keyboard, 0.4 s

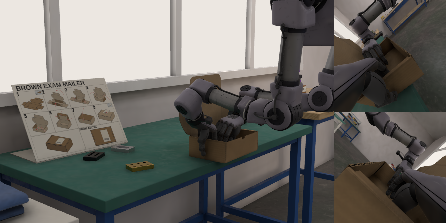R 217 396 1616, -39 87 -29, -49 -47 -73, 15, tips 15 32 124, 22 62 125, 5 62 126, -12 62 122, -32 64 109. L 139 393 1523, -3 99 10, -63 6 -78, 26, tips 16 -29 123, 22 -69 125, 5 -70 125, -13 -73 121, -32 -66 109. Base. Camera 1221, 0 16 99, 100 0 0

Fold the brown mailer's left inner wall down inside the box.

R> z11 L> d1 f5 w2 k1 j1 x16 thumb 1 -9 -3 index -1 5 -1 middle 0 3 -1 ring 0 3 0 little 0 2 0
